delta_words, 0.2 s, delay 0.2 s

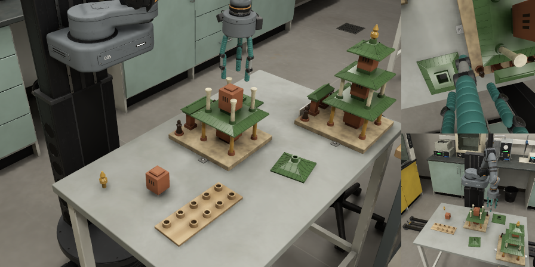R 118 681 1339, 0 100 0, -21 0 -98, 70. Camera 856, 0 57 82, 100 0 0

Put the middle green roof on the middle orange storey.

R right 25 down 84 away 69 ccw 1 close 1
